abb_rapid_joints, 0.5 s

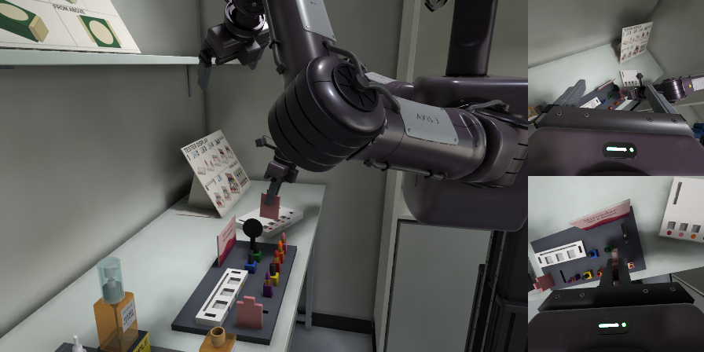R joints 114 47 -115 121 -68 -7 -6, 474 -162 188, 32 4 -95, -18 -98 -10, 7. L joints 104 45 -50 101 -84 14 -55, 510 68 544, 43 -66 -62, -63 -71 31, 110. Torso joints 765. Base. Camera 265 804 559, 22 -93 -29, -97 -23 0
T_ROB_R: MoveAbsJ [113.7,46.5,-114.6,121.4,-67.9,-7.3,-5.8], vmax, fine, tool0;
T_ROB_R: g_MoveTo 7.3;
T_ROB_L: MoveAbsJ [103.7,44.5,-50.2,101.3,-83.6,14.2,-55.1], vmax, fine, tool0;
T_ROB_L: g_MoveTo 110.0;
Set_torso [764.6];
Set_base [0.0,0.0,0.0];

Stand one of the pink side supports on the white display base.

T_ROB_R: MoveAbsJ [115.8,63.2,-122.0,115.9,-66.5,-7.5,-22.7], vmax, fine, tool0;
T_ROB_R: g_MoveTo 0.3;
T_ROB_L: MoveAbsJ [103.7,44.5,-50.2,101.2,-83.6,14.2,-55.1], vmax, fine, tool0;
Set_base [0.0,0.1,0.0];
